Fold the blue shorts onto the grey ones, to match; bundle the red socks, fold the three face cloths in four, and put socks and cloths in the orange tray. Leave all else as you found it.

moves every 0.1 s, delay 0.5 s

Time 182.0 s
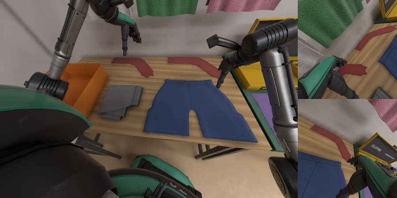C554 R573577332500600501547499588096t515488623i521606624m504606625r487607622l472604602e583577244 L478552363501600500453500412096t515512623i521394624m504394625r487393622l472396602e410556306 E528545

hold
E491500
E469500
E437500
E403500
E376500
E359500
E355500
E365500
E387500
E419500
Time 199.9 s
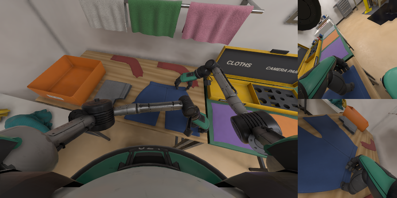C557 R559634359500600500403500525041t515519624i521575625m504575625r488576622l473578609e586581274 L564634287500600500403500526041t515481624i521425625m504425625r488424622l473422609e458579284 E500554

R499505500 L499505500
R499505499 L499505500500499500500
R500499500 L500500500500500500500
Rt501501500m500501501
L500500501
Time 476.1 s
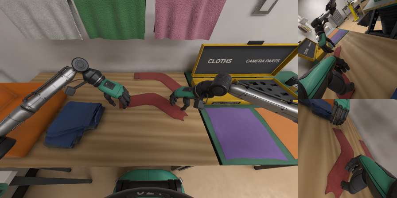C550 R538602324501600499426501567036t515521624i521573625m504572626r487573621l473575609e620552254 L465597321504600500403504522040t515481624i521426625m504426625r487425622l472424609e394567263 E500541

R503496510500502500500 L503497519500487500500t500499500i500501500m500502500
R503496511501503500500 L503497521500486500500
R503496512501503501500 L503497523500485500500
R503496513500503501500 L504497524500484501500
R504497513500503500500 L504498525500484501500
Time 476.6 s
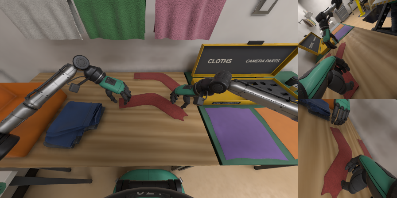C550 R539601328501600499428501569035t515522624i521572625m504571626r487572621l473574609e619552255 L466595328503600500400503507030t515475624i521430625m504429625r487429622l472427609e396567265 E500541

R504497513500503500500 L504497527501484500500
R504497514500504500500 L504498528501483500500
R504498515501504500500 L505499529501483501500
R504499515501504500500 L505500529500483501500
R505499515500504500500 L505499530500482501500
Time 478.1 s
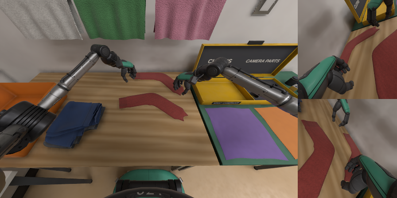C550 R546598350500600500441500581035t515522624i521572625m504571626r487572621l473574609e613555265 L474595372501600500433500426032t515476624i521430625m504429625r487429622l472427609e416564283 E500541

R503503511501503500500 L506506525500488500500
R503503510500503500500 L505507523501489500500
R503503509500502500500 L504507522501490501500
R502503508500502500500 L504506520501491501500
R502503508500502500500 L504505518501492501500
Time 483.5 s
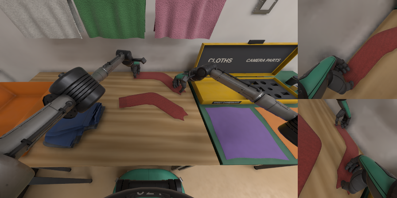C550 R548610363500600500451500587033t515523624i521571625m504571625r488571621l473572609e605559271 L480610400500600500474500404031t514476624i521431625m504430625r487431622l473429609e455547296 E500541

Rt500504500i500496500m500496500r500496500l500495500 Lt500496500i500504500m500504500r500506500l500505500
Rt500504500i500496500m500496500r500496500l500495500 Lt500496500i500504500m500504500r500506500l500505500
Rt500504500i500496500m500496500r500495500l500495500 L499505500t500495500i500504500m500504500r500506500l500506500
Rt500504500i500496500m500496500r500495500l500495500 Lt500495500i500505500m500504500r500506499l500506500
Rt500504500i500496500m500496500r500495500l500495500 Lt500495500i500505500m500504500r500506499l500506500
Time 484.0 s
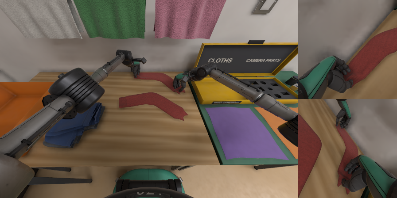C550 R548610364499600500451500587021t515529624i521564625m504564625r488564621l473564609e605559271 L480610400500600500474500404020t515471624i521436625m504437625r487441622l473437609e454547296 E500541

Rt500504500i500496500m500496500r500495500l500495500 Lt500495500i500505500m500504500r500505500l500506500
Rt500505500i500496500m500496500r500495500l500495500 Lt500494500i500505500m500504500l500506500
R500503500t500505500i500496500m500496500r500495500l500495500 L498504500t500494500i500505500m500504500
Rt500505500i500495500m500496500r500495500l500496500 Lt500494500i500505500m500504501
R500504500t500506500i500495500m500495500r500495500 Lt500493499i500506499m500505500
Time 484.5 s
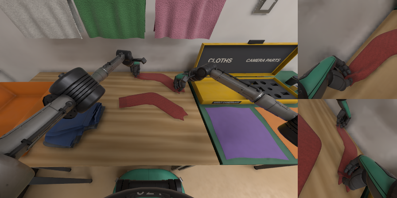C550 R548610364499600500451500587010t515534624i521559625m504559625r487557621l472556609e605559272 L481610400500600500474500404008t515466625i521443625m504443625r487450621l472445610e455547296 E500541

Rt500506500i500495500m500495500r500496500 L499505499t500495499i500506498m500506499
Rt500508499i500494499m500495500 Li500504499m500504499
R500504500t500503499i500494498m500495500 Lt501489497i499506498
Rt500507497i500495498m501498499 Lt502482494i498509497m500504498
Rt501514495i499492497m501497498 Lt502477491i498512495m500505497
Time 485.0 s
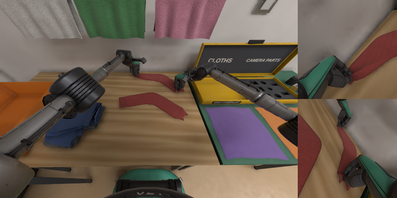C550 R548609364500600500451500587000t515538625i521553626m504554625r487550622l472550609e605559272 L480610400500600500474500404000t515462626i521448626m504447626r487453622l472451610e455547296 E500541

Rt502521492i499489496m501496497
R500503500t502523492i499488496
L498504500
R500503500
L498505500
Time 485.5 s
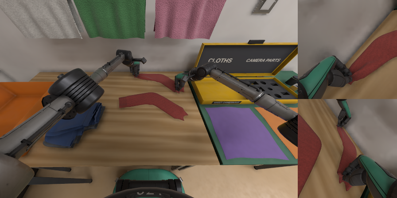C550 R548609364500600500451500587000t515539625i521551626m504550625r487547622l472549609e605559272 L481610400500600500473500404000t514462626i521448626m504449626r487453622l472451610e454548296 E500541

hold
hold
R500504501 L498504500
hold
hold
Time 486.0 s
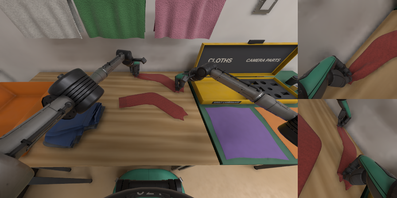C550 R548609363500600500451500587000t515542625i522551626m504551625r487547622l472549609e605559272 L481610400500600500473500404000t514462625i521448626m503449625r487453622l472451610e454547296 E500541

L498505500
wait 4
R500503500
hold
hold
R500504501
hold
L498504500
hold
hold
R500500499 L498499499
R500497498500499499500 L497495496
R499493497 L497491493500499500500
R499489496500499500500 L498488491
R499487495 L498487490500499500500
R499488494500499500500 L498486490500498500500
R499488494500498500500 L498486489
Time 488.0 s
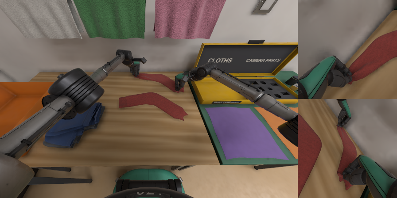C550 R548609363500600500450500587000t515542625i522551626m504551625r487547622l472549609e605559271 L480609399500600500474500404000t514462625i521448626m503449626r487453622l472451610e449551296 E500541

R499487494 L497486488499498500500
R499487493500498500500 L496486487e482500496
R499486493500498500500 L497485486500498499500e481499496
R499485492499498500500 L497483485500498499500
R498484491499498500500 L496484484499498500500
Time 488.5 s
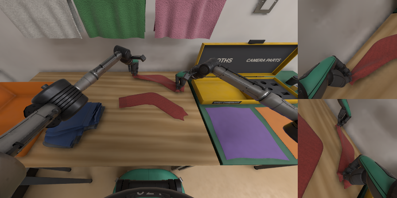C550 R548604360500600500449500586000t515542625i522551626m504551625r487547622l472549609e607557270 L479603395500600501476501403000t514461625i521448626m503449625r487453622l472451610e436556293 E500541

R498484490500498500500 L496484483499498500500
R499484490500497500500 L496484482499497500500
R499485489500497500500 L495486481499497500500
R498486488500497500500 L495488481500497500500
R498488488499497500500 L495492481500497500500
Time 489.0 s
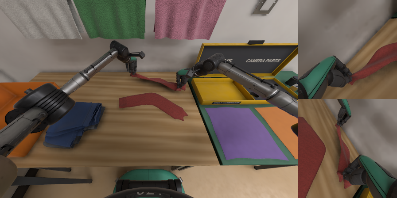C550 R547597357501600499446501584000t515542625i522551626m504551625r487547622l472549609e610555269 L477595387500600501480501402000t514461625i521448626m503449625r487453622l472451610e426557291 E500541

R498491488499497500500 L496495481499497500500
R498494488500497500500 L496498481499497500500
R498497488500497500500 L495499481499497500500
R498499487500497500500 L495500481499497500500
R498500487499497500500 L495500481499497500500
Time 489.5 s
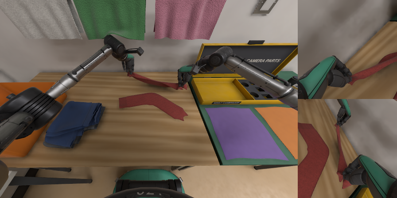C550 R546589351501600500442500581000t515542625i522551626m504551625r487547622l472549609e613552266 L475588378500600501485501401000t514461625i521448626m503449625r487453622l472451610e417558287 E500541

R498500487499497501500 L495499482
R499500487500497500500 L496500482500498500500
R498500487500497500500 L496500483500497500500
R498500488500497500500 L497500483499497500500
R498500489500497500500 L496499485499498500500
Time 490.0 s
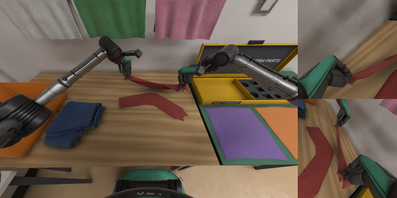C550 R545587345501600500437501578000t515543625i522551626m504551625r487547622l472549609e615551263 L472587368500600500491500400000t514461625i521448626m503449626r487453622l472451610e411560283 E500541

R499499490500497500500 L496500486500498500500e491498494
R499499491 L497500487500498500500
R499499492500498500500 L498500488
R499500494 L499500493499499500500
hold
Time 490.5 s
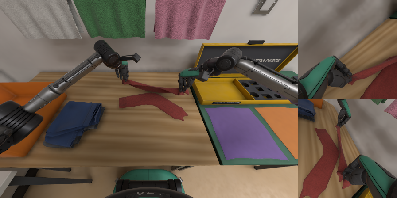C550 R544587338501600500433501574000t515543625i522551626m504551625r487547622l472549609e618550260 L470587358500600500496500400000t514461625i521448626m503449626r487453622l472451610e406562278 E500541

hold
hold
hold
hold
hold
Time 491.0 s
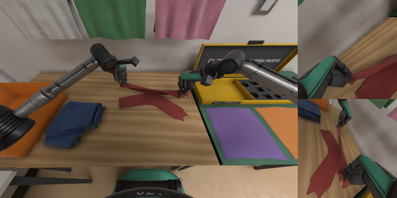C550 R543587334501600500430501572000t515543625i522550626m504551625r487547622l472549609e619550258 L468587353500600500498500400000t514461625i521448626m503449626r487453622l472451610e403561277 E500541

hold
hold
hold
hold
hold
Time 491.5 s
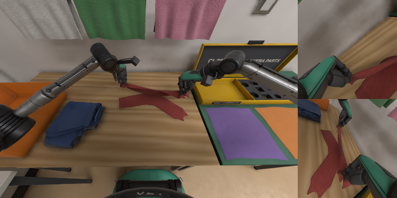C550 R544587334501600500430501572000t515543625i522550626m504551625r487547622l472549609e619550258 L468587353500600500498500400000t514461625i521448626m503449626r487453622l472451610e403561277 E500541

R499502497 L499502497
R499504494 L499504494
R499506492 L498506492
R498507492500500501500 L498507491
R498508491 L498509490
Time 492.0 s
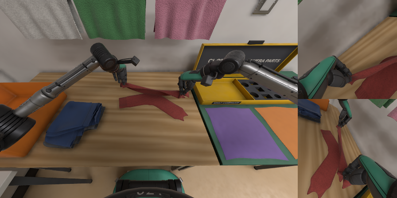C550 R543587334501600500430501572000t515543625i522550626m504551625r487547622l472549609e619550258 L468587353500600500498500400000t514461625i521448626m503449626r487453622l472451610e403561277 E500541

R498509490 L498509490
R498510490 L498510490
R497510489 L498510490
R497511489 L498511489
R497512489 L497512488
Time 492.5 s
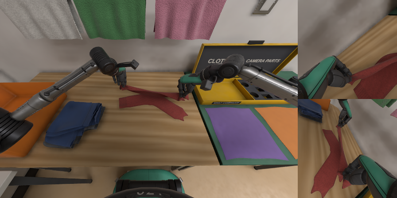C550 R543590331500600500430500572000t515543625i522550626m504551625r487547622l472549609e620550255 L468590350500600500498500400000t514461625i521448626m503449626r487453622l472451610e401563274 E500541

R498513489 L497513489
R498512489 L497513490
R498512490 L497512490
R498513491 L498512491
R498512492 L498512492
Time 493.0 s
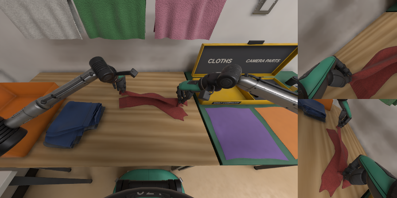C550 R541596326500600500430500572000t515543625i522550626m504551625r487547622l472549609e621550252 L466596344500600500499500400000t514461625i521448626m503449626r487453622l472451610e397565269 E500541

R498512492 L498512493
R498511494 L499512494
R499510495 L499511495
R499509495 L499509495
R499508496e501498500 L499508496500500501500
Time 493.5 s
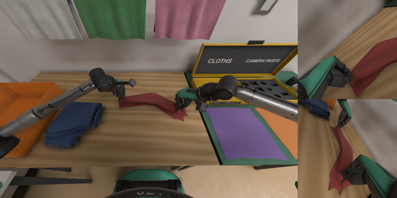C550 R540603320500600500430500572000t515543625i522550626m504551625r487547622l472549609e622551249 L465603339500600500499500400000t514461625i521448626m503449626r487453622l472451610e395566265 E500541

R499505498 L499505498
hold
hold
hold
Rt502515494i498492497m500497498r500502500l500502501 Lt503482493i500510496m501503498r500498500l499498500
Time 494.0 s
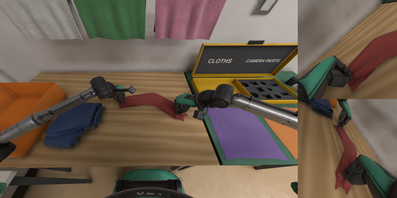C550 R539608317500600500430500572000t515543625i522550626m504551625r487547622l472549609e623551248 L464608336500600500499500400000t514461625i521448626m503449626r487453622l472451610e394568262 E500541

Rt501499498i499507501m500508500r500508500l498511502 Lt502497498i501497500m501492500r500492500l498490501
Rt500481500i500519501m500516500r499527502l499522501 Lt501514499i500483501m501484500r498473502l498478501
Rt500475500i499521500m500520500r499529501l500523500 Lt501520499i499480500m500481500r499471501l500476500
Rt500476501i499521499r500520500 Lt500522500i499481500m500485500r501480500l501484499
Rt500488500i499512499m500511500r501508498l501508499 Lt500512500i500488499m500490500r502493498l501492499
Ri500505499l501505499 Lt500504500i500495499l501495499
Rl501504499 Lr500500499
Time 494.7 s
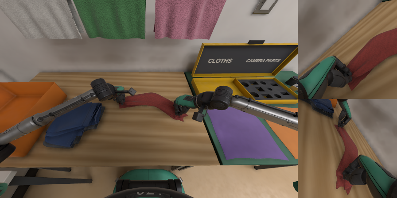C550 R539609317500600500430500572000t515542624i522554626m504555625r487552622l471555611e623551248 L464609336499600500499500400000t514461625i522446626m504445625r487448622l471446610e394568262 E500541

hold
hold
hold
hold
hold
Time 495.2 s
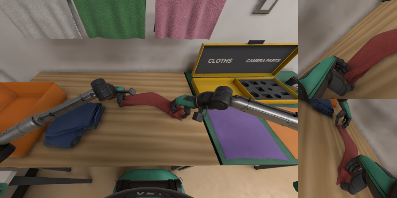C550 R539609317500600500430500572043t515518625i521576625m504575625r487577621l472577610e623551248 L464609336499600500499500400042t515482624i521425625m504425625r488424622l472424609e394568262 E500541

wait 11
R500498500 L500492500e498494502
R500497500 L500484500
R500495500 L500479500
R500495499 L500479499
R500495500 L499477500
R500495500 L497477499500501500500
R500495500 L493476498500502500500
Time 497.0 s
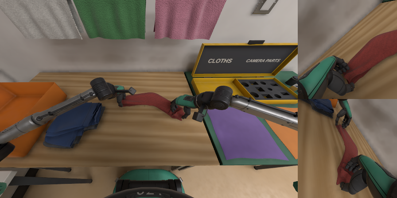C550 R539608317500600500430500572044t515517625i521576625m504576625r488577621l473579609e623551248 L464606336499600500499500400042t515482624i521425625m504425625r488424622l472422609e393566263 E500541

R500495500 L488476497500502499500
R501495500 L482475496500503499500
R501496500500499500500 L479476495500504500500
R502496500500498500500 L478478494500504500500
R503497500500497500500 L477481494500504500500
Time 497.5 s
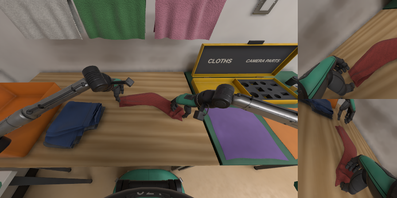C550 R539606317500600500430500572044t515517625i521576625m504576625r488577621l473579609e623550248 L463594336499600500497500400042t515482624i521425625m504425625r488424622l472422609e392562264 E500541

R504497500500497500500 L477483494500503500500
R503498499500497500500 L477484494500503500500
R503499500500497500500 L477485494500503500500
R503499500500498500500 L476486494500503500500
R503499500500498500500 L477488493
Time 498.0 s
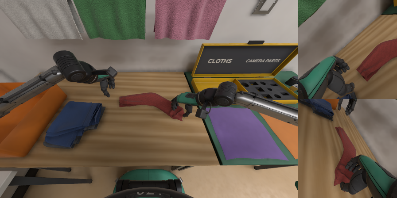C550 R540604317500600500429500570044t515517625i521576625m504576625r488577621l473579609e623549248 L452583333500600501491501400042t515482624i521425625m504425625r488424622l472422609e384554257 E500541

R502500499500497500500 L477490493499502500500
R502500500 L478492494500502500500
R502500500500498500500 L479494495500502500500
R503500500 L482495495500502500500
R502500500500498500500 L484496496
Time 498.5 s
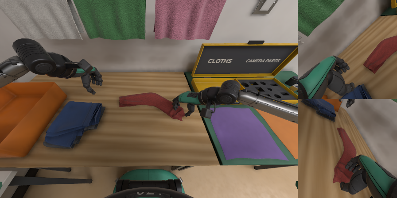C550 R542603317500600500425500566044t515517625i521576625m504576625r488577621l473579609e624548247 L440575330500600501486501401042t515482624i521425625m504425625r488424622l472422609e376544246 E500541

R501499500 L490497497
R500499500
hold
hold
R499502500501500501500
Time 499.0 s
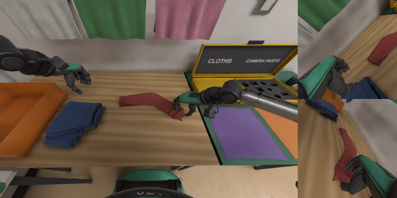C550 R543604317500600500423500564044t515517625i521576625m504576625r488577621l473579609e624547246 L430572327500600501482501402042t515482624i521425625m504425625r488424622l472422609e373534236 E500541

R499505501502500502500
R499507501503501503500
R499508501503501504500
R498507501502500504500
R498506501502500503500
R499503501
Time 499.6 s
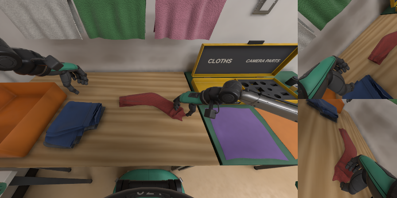C550 R543604318499600501422498563044t515517625i521576625m504576625r488577621l473579609e624547246 L429572327500600501482501402042t515482624i521425625m504425625r488424622l472422609e373533235 E500541

R500501500
hold
hold
R500501500
R500502500
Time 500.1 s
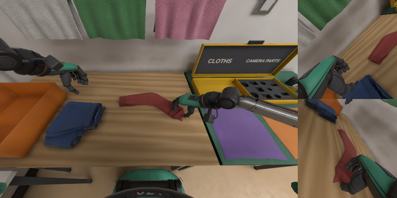C550 R542608318493600505423491563044t515517625i521576625m504576625r488577621l473579609e625548244 L429572327500600501482501402042t515482624i521425625m504425625r488424622l472422609e373533235 E500541

R500504500
R500504500
R500504500
R500504500
R500504500501500500500
R500500500500500500500
hold
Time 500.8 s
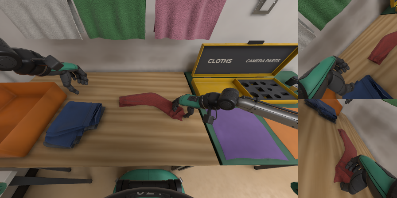C550 R542609318493600505423491564044t515517625i521576625m504576625r488577621l473579609e625549245 L429572327500600501482501402042t515482624i521425625m504425625r488424622l472422609e373533235 E500541

hold
hold
hold
hold
hold
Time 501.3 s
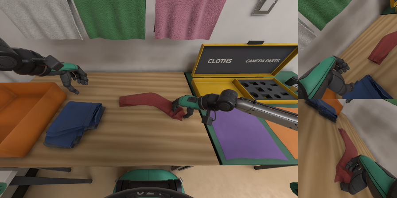C550 R542610318493600505423492564043t515517625i521576625m504576625r488577621l473579609e624549245 L429572327500600501482501402042t515482624i521425625m504425625r488424622l472422609e373533235 E500541

Rt500500499
R500501500
R500502500
hold
Rt500500501
R500502500
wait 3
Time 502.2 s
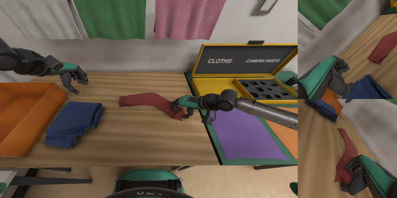C550 R542610319493600505423491564044t515517624i521576625m504576625r488577621l473579609e624549245 L429572327500600501482501402042t515482624i521425625m504425625r488424622l472422609e373533235 E500541

Rt500505500i500496500m500496500r500496500l500496500
R500503500501500500500m500495500r500495500l500495500
R500502500i500496500m500495500
Rt500506500i500496500m500495500r500495500l500495500
Ri500496500m500495500r500495500l500495500
Rt500506500i500496500m500495500l500495500
Rt500507500i500496500m500495500r500495500l500495500
R500502500i500496500m500495500r500496500l500495500
Rt500507499i500496500m500495500r500496500l500495500
